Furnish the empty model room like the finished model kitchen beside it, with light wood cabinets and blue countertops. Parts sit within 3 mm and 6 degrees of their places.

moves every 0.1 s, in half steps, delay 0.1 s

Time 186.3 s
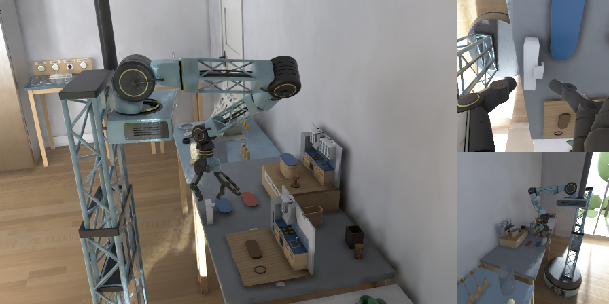C523 R471736675501598482600500508056t500459675i530625657m500538678r470622659e544596631

R502548500e496540501
R502542500e497536496
R500532500
R500516500
hold
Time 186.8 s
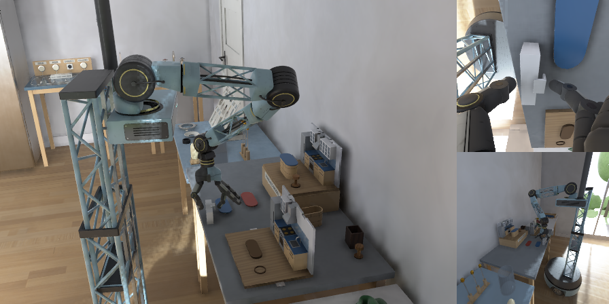C523 R471746675501598482600500508056t500459675i530625657m500538678r470622659e542605632

hold
hold
Rt500503500m500497500r500503498
Rt500504500m500495500
Rt500504500m500495500
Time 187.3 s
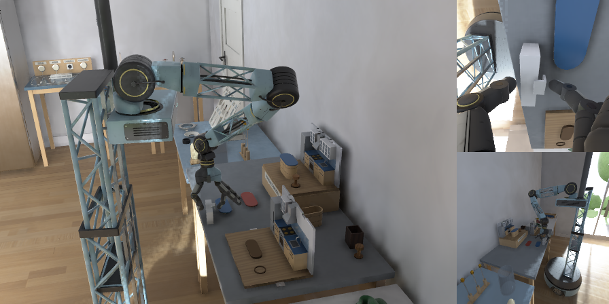C523 R471746675501598482600500508054t500460675i530625657m500537678r470623658e542606633

Rt500504500m500495500
Rt500504500m500495500
Rt500504500m500495500
Rt500504500m500495500
Rt500504500m500495500
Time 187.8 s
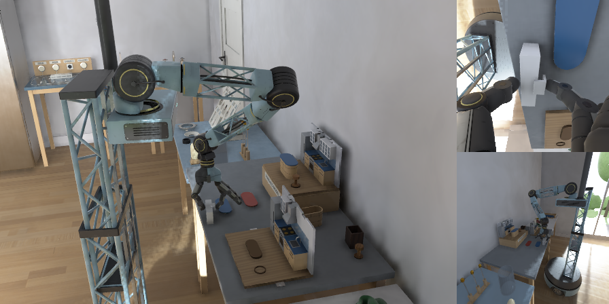C523 R471746675501598482600500508041t500465675i530625657m500530678r470624657e542606633

Rt500504500m500501500
R498500500t500501500m500496499
Rt500505499i500495504m500489497r500495504
Rt500509497i500493506m500481494r500493506
R500498500t500510497i500493506m500481494r500492506
